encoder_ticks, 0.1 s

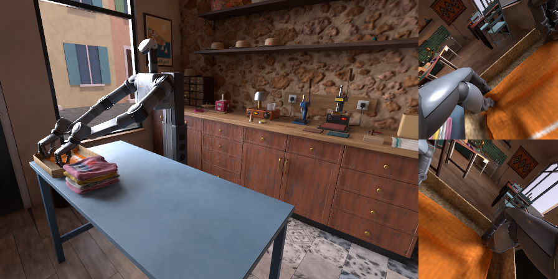R joints 50 29 -64 59 29 -33 46, 744 -114 46, 14 4 -99, 96 23 14, 0, tips 16 41 123, 24 48 124, 6 51 125, -13 48 121. L joints 54 30 -77 71 25 -54 80, 687 83 39, 2 1 -100, -99 -10 -2, 0, tips 15 -39 123, 24 -53 124, 6 -54 125, -13 -47 121. Torso joints 728. Base. Camera 837 1474 562, -64 -71 -30, -74 67 2
2612,2373,1319,2717,2381,1678,2577,0,16,41,123,24,48,124,6,51,125,-13,48,121,2662,2395,1170,2856,2328,1432,2960,0,15,-39,123,24,-53,124,6,-54,125,-13,-47,121,728,0,0,2048

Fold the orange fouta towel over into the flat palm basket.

2614,2371,1319,2713,2382,1679,2575,0,21,73,106,22,29,115,6,39,119,-12,48,121,2662,2394,1170,2851,2328,1436,2959,0,21,-73,106,22,-34,115,6,-41,119,-12,-47,121,727,0,0,2048
